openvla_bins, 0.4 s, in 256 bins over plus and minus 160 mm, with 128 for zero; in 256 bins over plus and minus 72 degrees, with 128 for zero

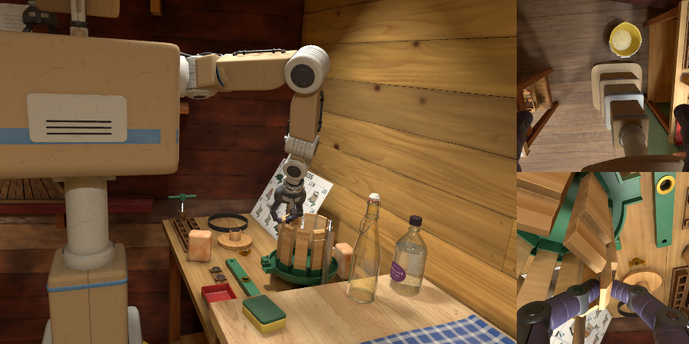R 80 149 1272, -11 72 68, -99 -8 -8, 4, tips 0 -9 145, 0 12 146. L -658 -348 1258, -6 97 25, 94 -3 34, 126, tips 0 75 146, 0 -74 147. Base. Camera 1476, 6 -97 -25

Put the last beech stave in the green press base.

128 135 130 128 128 128 0 128 128 128 128 128 128 128 128 128 128 128 128 255 128 128 128 128 128 128 128 128 128
